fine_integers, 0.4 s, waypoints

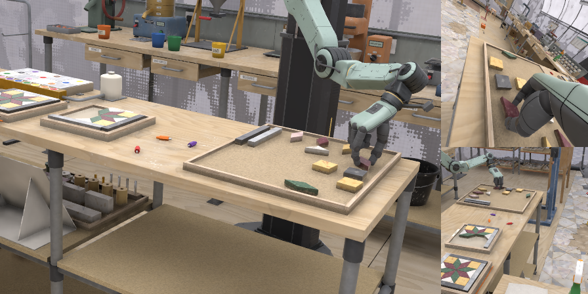R 414 568 38, 3 -1 -100, 91 -42 3, 16, tips 20 31 148, 20 80 150, 8 53 79, -13 50 70. Base. Camera 1836 1290 535, -71 -63 -31, -68 73 8
41440,56829,3752,26207,16841,276,1581,1956,3145,14821,2019,8016,14973,812,5256,7865,-1345,4971,7023,0,0,0

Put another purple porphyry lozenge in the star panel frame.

41443,56865,6086,26212,16834,282,83,2148,5015,14327,2290,6130,14457,812,5308,7657,-1345,5053,6812,-4,0,-6
